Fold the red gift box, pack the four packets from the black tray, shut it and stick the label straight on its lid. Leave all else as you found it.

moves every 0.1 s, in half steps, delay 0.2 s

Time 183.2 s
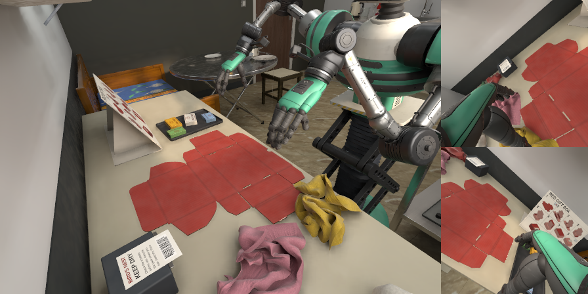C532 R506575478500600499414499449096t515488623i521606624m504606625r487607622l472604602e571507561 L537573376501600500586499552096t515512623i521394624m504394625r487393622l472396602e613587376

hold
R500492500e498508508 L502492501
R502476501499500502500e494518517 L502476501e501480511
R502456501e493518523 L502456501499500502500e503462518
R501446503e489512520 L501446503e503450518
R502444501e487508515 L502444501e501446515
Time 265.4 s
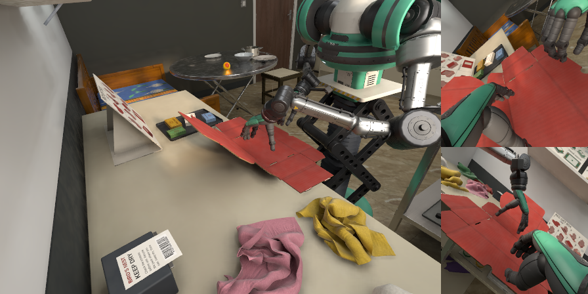C532 R558613466468591473429458443031t515525624i521571625m504571625r488573622l473575609e609578577 L528612430501600499556499417096t515512623i521396625m504394626r487393622l472396602e615580380

R512540506488492514500 L498526499
R508546506489492512500 L498512499
R498540499491492509500
R487532491495494506500
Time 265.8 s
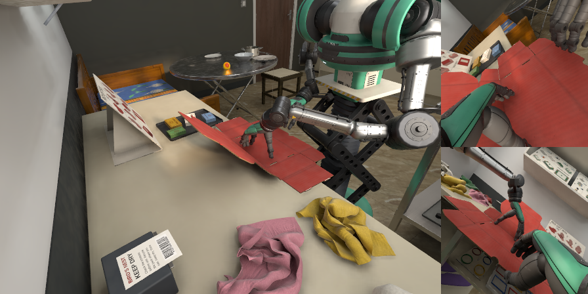C532 R561619469459583462438444444036t515521625i521573625m504573625r488573622l473575609e613573582 L527620431501600499556499417096t515512623i521396625m504394626r487393622l472396602e616581382

R481518488
R489508495499498502500
hold
hold
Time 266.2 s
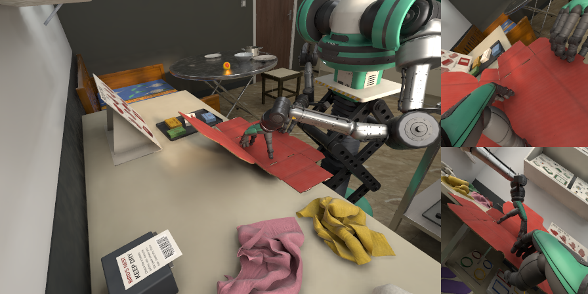C532 R559625467457580458443440444036t515521625i521573625m504573625r488573622l473575609e613575580 L526620430500600499556499417096t515512623i521396625m504394626r487393622l472396602e616581382

hold
hold
L502500501
L502498501
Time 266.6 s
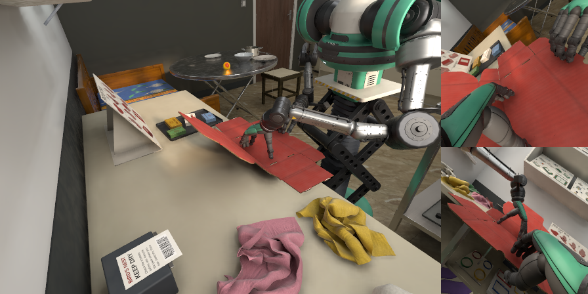C532 R559625467457580458443440444036t515521625i521573625m504573625r488573622l473575609e613575580 L527620430500600499556499417096t515512623i521396625m504394626r487393622l472396602e616581382

L502498501
hold
hold
hold
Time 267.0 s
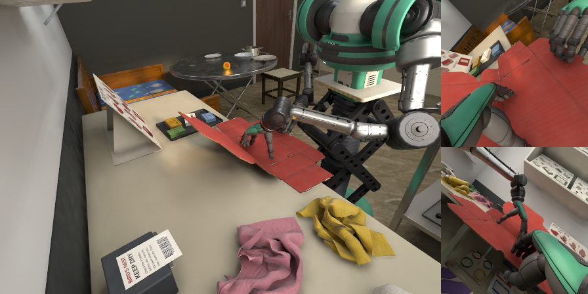C532 R559625467457580458443440444036t515521625i521573625m504573625r488573622l473575609e613575580 L527620431501600499556499417096t515512623i521396625m504394626r487393622l472396602e616581382

L500502500
L500508500
L502512501
L502516501
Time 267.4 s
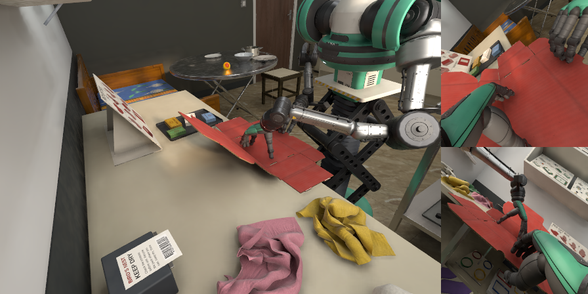C532 R559625467457580458443440444036t515521625i521573625m504573625r488573622l473575609e613575580 L527620431500600499556499417096t515512623i521396625m504394625r487393622l472396602e616581382

L500518500
L501520498
hold
L503518499m500499501
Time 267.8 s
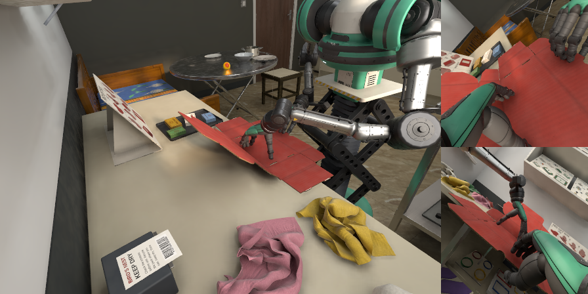C532 R559625467457580458443440444036t515521625i521573625m504573625r488573622l473575609e613575580 L527621431498600501557501418096t515512623i521396625m504395625r487393622l472396602e617582383

Lm500499501
hold
Lm500498501
L503520499
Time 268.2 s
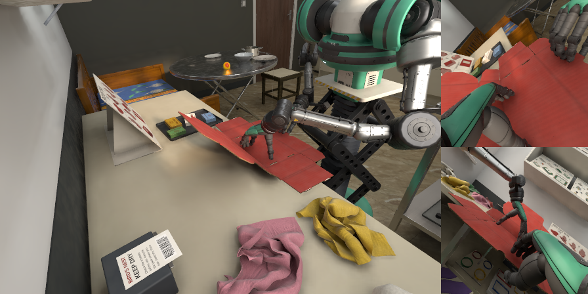C532 R559625467457580458443440444036t515521625i521573625m504573625r488573622l473575609e613575580 L527621431498600501557502418096t515512623i521396625m504394624r487393622l472396602e617582382

L503522499
Lm500498502
R496500498
R486490493500502500500 Lt499499500
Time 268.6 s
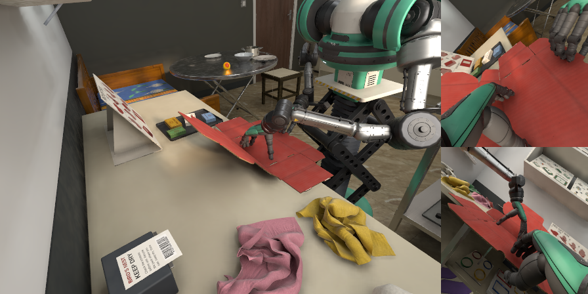C532 R559625467457580458443440444036t515521625i521573625m504573625r488573622l473575609e613575580 L527621431498600501557502418096t515513623i521396625m504394624r487393622l472396602e617582382

R471478483 L502524501m500497502
R465462480501502498500
R470450485505502494500 Lt500498500m500497501
R471442487510500489500e448506500 Lt500497500
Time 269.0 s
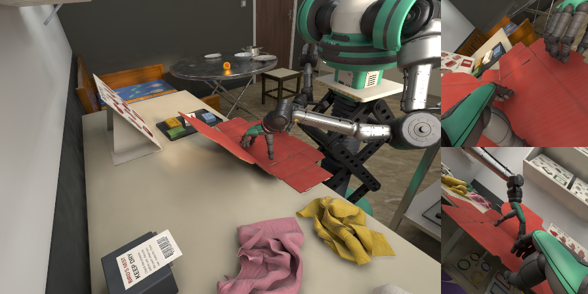C532 R556622465457580458443440444037t515520625i521573625m504573625r488573622l473575609e612576579 L527621431497600502557503418096t515513622i521396625m504395626r487393622l472396602e617582382

R468444484511500488500t500507499e433510495 Lt501496501
R460452477511500488500t500510499 Lt501495501m501497500
R453460474513498488500t500513498 L503526499
R447470471513498488500t500513498 Lm502497501
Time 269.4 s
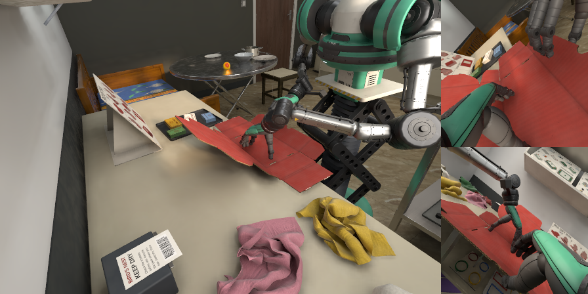C532 R551611462462585464438448441045t515513625i521573625m504573625r488573622l473575609e604578578 L527621431497600501557502418096t514512622i521396625m503394625r487393622l472396602e617582382

R446480470511500488500t500514498 Lt501496501m502498501
R442492468510500489500t500513498 Lt501496501
R442504468509500491500t500512499 Lm501499501
R444516469508500493500t500511499
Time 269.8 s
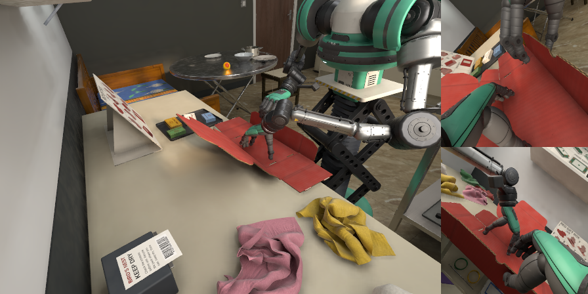C532 R541606457470591471434458437039t515519624i521573625m504573625r488573622l473575609e590583571 L527621430498600501557502418096t515511622i521396625m504392625r487393622l472396602e617582382

R447526471505500494500 Lm502500501
R461522480503500495500
hold
R489488503508492493500t501507499 Lt501496501
